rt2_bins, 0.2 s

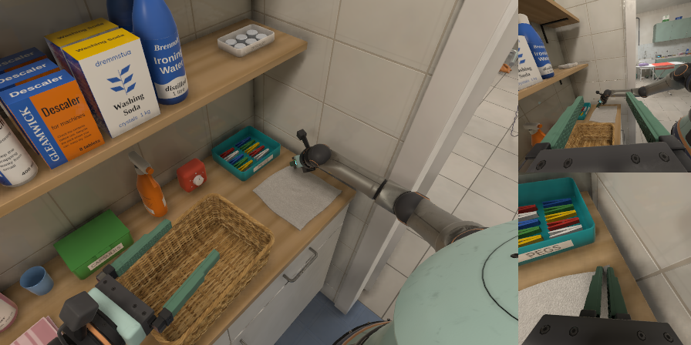R 619 -480 897, 58 -29 -76, -45 -89 0, 8. L 388 96 1314, 19 -98 -7, -98 -18 -4, 80. Camera 141 200 1725, 48 -49 -73, -72 -69 -1

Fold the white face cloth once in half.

0 128 128 128 128 128 128 230 128 128 128 128 128 128 0
